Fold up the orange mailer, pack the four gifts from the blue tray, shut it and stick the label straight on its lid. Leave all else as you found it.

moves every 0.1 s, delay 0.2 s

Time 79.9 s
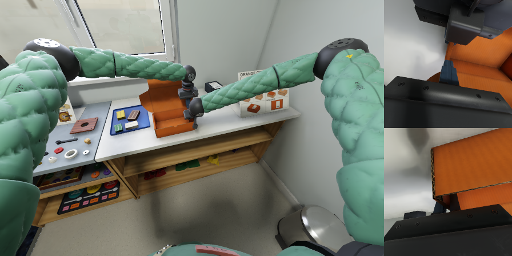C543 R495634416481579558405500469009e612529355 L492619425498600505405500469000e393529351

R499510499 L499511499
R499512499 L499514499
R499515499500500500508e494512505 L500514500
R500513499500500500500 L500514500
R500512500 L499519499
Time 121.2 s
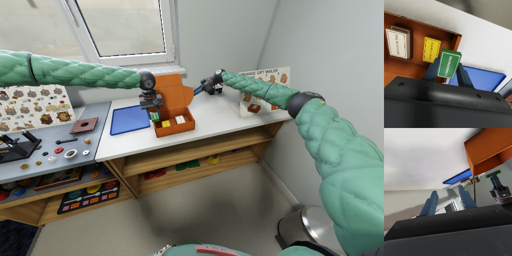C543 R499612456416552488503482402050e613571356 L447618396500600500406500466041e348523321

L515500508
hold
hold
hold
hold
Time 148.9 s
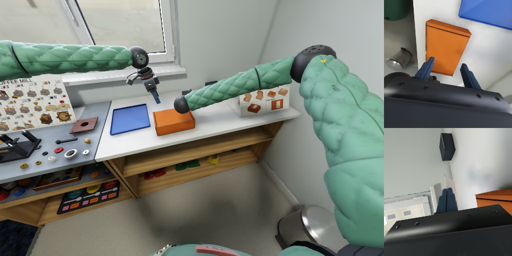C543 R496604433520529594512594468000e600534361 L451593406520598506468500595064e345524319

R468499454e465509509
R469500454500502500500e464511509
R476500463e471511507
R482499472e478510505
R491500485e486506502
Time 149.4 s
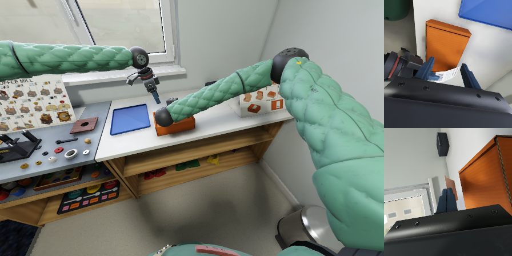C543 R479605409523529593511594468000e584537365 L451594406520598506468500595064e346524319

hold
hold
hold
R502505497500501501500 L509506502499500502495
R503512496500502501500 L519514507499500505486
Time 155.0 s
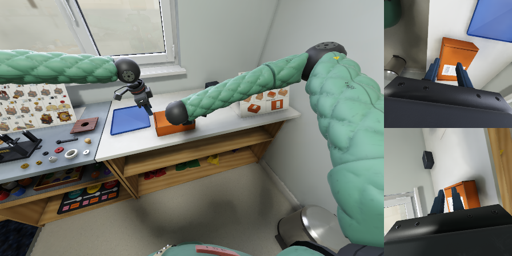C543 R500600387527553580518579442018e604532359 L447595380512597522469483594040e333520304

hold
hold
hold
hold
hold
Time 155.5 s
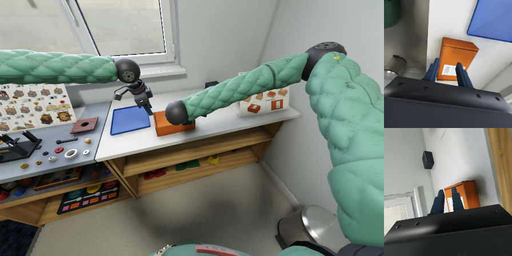C543 R500600387527553580518579441018e604532359 L447595380512597522469483594040e333520304

done
